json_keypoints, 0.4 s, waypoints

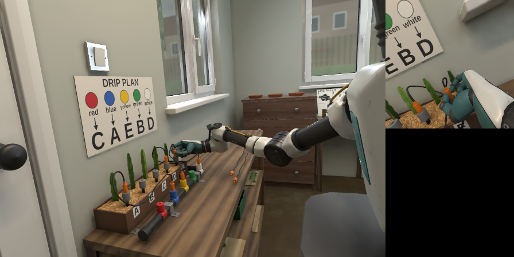R 740 -373 112, 42 83 -36, 90 -36 24, 1, tips 27 35 106, 19 58 109, 7 45 63, -10 44 55, -22 42 50. Base. Camera 176 448 409, 48 -86 -18, -88 -47 -8
{"arm": {"points": [689.6, -473.2, 154.9, 730.7, -369.5, 109.5, 749.9, -377.1, 114.6], "thumb": [27.0, 34.9, 105.9], "index": [18.6, 57.6, 108.9], "middle": [6.7, 44.7, 62.9], "ring": [-9.9, 43.5, 55.5], "little": [-22.1, 41.8, 50.5]}, "base": [0.0, 0.0, 0.000]}

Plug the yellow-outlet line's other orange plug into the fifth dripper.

{"arm": {"points": [689.6, -471.8, 153.0, 723.5, -365.2, 105.7, 757.1, -378.4, 114.6], "thumb": [19.3, 24.1, 106.7], "index": [17.2, 68.5, 107.4], "middle": [6.7, 43.7, 68.9], "ring": [-9.9, 41.2, 61.7], "little": [-22.1, 40.5, 54.7]}}
